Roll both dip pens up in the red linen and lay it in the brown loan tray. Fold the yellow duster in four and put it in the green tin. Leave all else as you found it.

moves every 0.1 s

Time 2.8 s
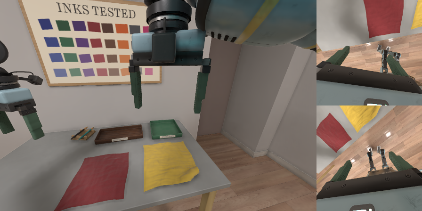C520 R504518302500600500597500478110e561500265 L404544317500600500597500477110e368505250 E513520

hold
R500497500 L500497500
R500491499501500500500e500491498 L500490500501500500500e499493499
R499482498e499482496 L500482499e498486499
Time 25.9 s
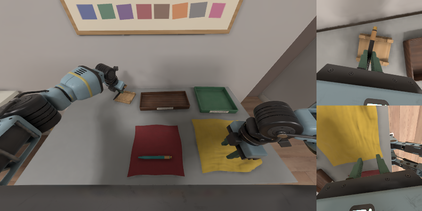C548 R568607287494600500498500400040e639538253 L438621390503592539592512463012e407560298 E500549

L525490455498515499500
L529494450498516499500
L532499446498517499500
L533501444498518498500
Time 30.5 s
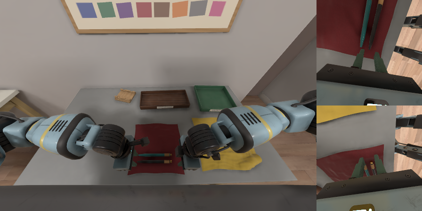C549 R523627283483599499499499400030e606551289 L475627284517599499499499400030e389565285 E500549

B471503500
B484502500
hold
hold
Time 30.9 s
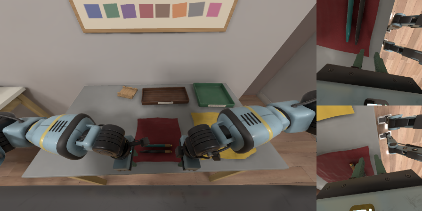C548 R523627284483599501499500400030e606551292 L475627285517598500499501400030e389565289 E500549

hold
hold
hold
hold
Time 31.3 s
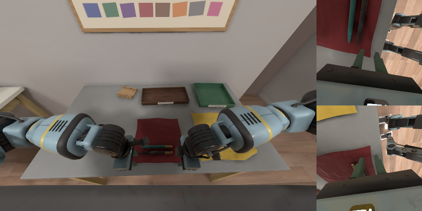C548 R523627284483599500499500400030e606551291 L475627285517599500499500400030e389565287 E500549

hold
R500503500 L500503500
R501508498500501500500 L500508500500501500500
R501513498 L501514500
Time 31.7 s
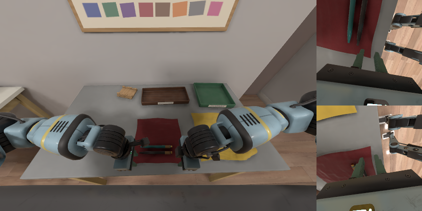C548 R523629284483599500499500400030e606552290 L475628285517598500499500400030e389566287 E500549

R500517499 L501518500500501501500
R500517500 L501517500
R500512500 L501512500
R500508499 L500508500
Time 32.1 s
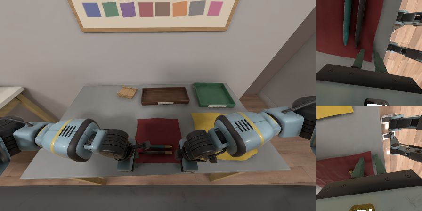C548 R523634283483599500498500400030e606556290 L475635284516599499498500400030e390569286 E500549

R500506499500501499500 L500505500
R500505499 L500504500
R501504500499500500500
R501503499
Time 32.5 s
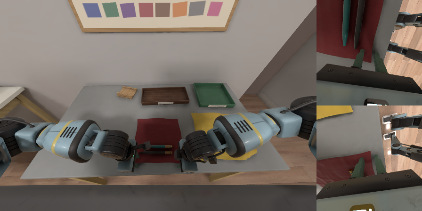C548 R523635284484599502497501400030e605557290 L475636285516599500498501400030e390570286 E500549

hold
hold
R500503500499500500493 L500504500499500500493
R501503500 L501503500
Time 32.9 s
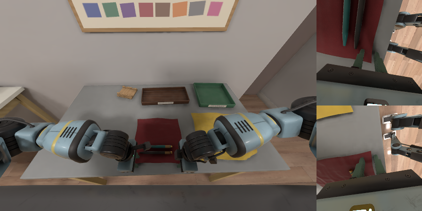C548 R523635284483599502498501400023e606557290 L475636285516599500498501400023e390570286 E500549

R502503499499500500487 L501503500499500500486
L501502499
R502503499499500500493 L501503499499500500492
R503502499 L501503499499500500493
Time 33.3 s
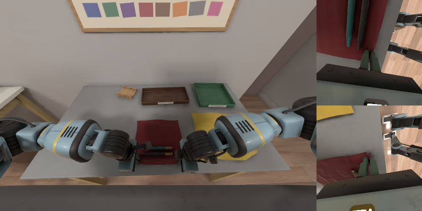C548 R524635284483599502498501400007e606557290 L476636285516599500497501400006e391570286 E500549

R503503499 L501502499499500500495
L502502499
R502503499 L502503500
R502503499499500499500
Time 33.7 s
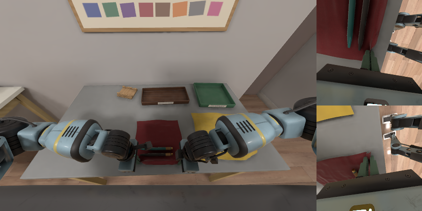C548 R524635284483599501498501400007e607557289 L477636285516599500497500400002e391570287 E500549

hold
hold
R502498502 L500498502
R502493505 L500492505
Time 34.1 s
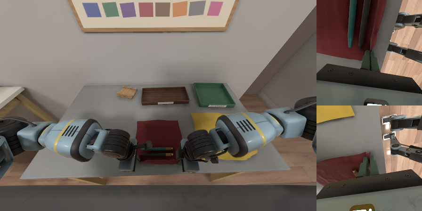C548 R525634284484599501498500400007e607556289 L477635285516599499497500400002e391570287 E500549

R500487511 L500487511
R500485516 L500485516
R500488521 L500488521
R500492524 L500492523
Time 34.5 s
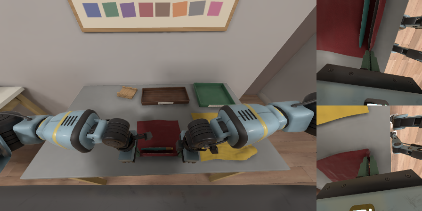C548 R525629290484599501498500400007e608552289 L477630291516599499497500400002e391566288 E500549

R500497524 L500497525
R500501524e498496502 L500501524
R500506523e496498503 L500506523
R500509521e495502503 L500509521
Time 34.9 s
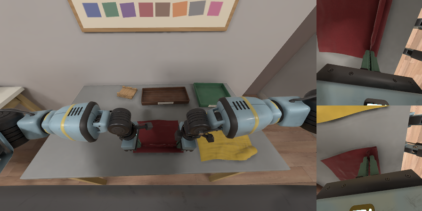C548 R525629302484599500498500400007e606550290 L477631303516599499498500400002e393565290 E500549

R500510515e496504502 L500510515
R500508509 L500508509
R500505504 L500505504
R500502501 L500502501
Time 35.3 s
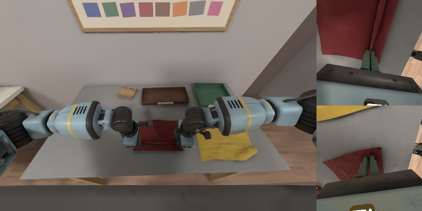C548 R525632305484599500498500400007e605552291 L477633306516599499498500400002e394566290 E500549

hold
hold
R500500501500500500523 L500500501500500500528
R500499502 L500499502
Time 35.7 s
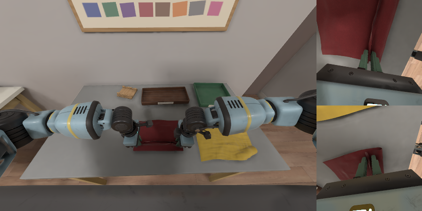C548 R525632305484599500498500400022e605552291 L477633307516599499498500400017e394566290 E500549

R500496504 L500496504
R500493508 L500493507
R500489519 L500489519
R499487532 L499486532e506488507
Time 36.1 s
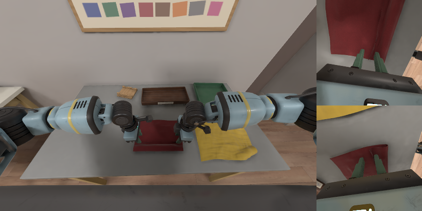C548 R525629310484599501498500400030e605550291 L477630311516599500498500400030e394564291 E500549

R499490546 L499490545500499499500e510489509
R498497555500499501500 L499497553e515494510
R498507552 L498506550500499500500
R499513541500499501500 L498512540500499500500
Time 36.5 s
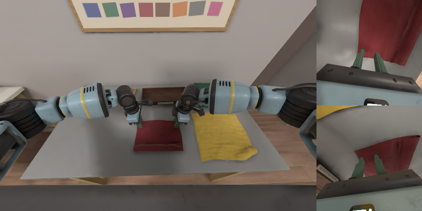C548 R525629333483598500499500400030e598550295 L476630334517599499499500400030e401562295 E500549

R500515524 L499516524
R500512510 L500513510
R500508503 L500507502
hold
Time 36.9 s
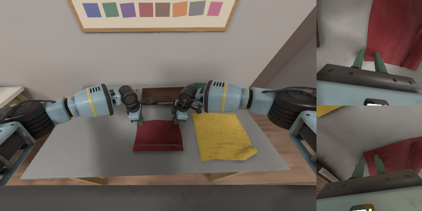C548 R525633338482598500499500400030e594554296 L476634338517599499499500400030e404564296 E500549

L500501500
hold
L500501500
R499503500500500499500 L498503501
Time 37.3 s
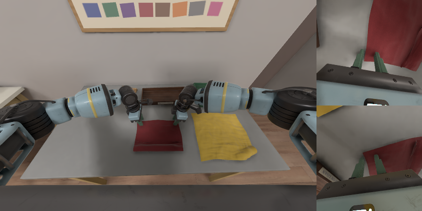C548 R525633338482598500499500400030e594554296 L476634338517599500499500400030e404564296 E500549

R498506501 L497506502
R498507501500499499500 L498507502501500501500
R500506501 L500507501
R500506500500500499500 L500507500
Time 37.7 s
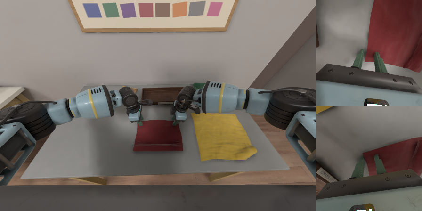C548 R524635339484599500500500400030e593555297 L476636339516599501499501400030e405565297 E500549

L500506500
hold
hold
R501505500501500500493 L500505500500499500493
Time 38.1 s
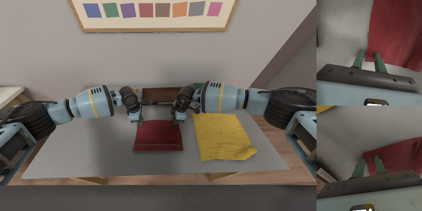C548 R524635339484599500500500400030e592555297 L476636339516599500499500400030e405565296 E500549

R501504500 L501504500
R502504501500500500490 L501504500500500500487
R503504501500500500490
R503504501500500500493 L501503501501500500493
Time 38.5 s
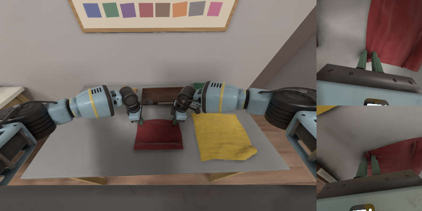C548 R525635338484599500500500400007e593555297 L476636339516599500500500400008e405565296 E500549

L502503501
R502504501 L502503500500500500495
R503504501
L501504500
